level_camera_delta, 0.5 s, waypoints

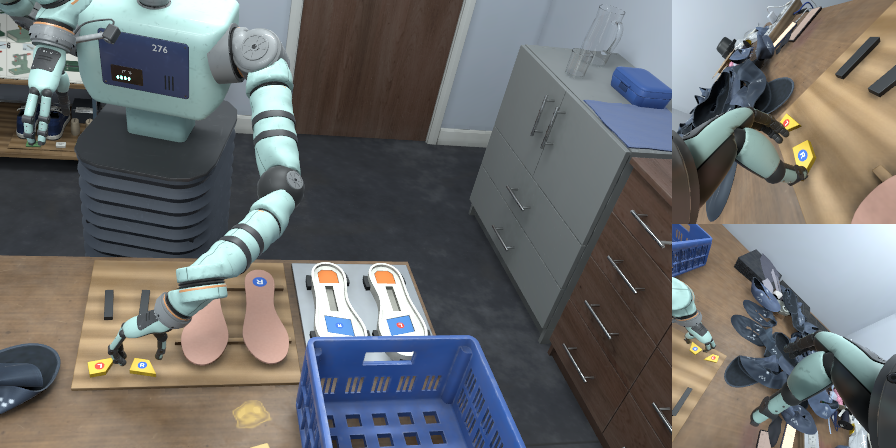R -360 550 936, 0 100 0, -10 0 -100, 81, tips 13 -10 103, 18 89 104, 3 90 105. L -199 915 811, 0 100 0, 98 0 22, 47, tips 13 -10 105, 18 -69 105, 3 -69 105. Base. Camera 961, 9 58 81, 99 -16 0

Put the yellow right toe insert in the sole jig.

R500500500500500500500 L502520499500501500501t500501500i500500500m500499500
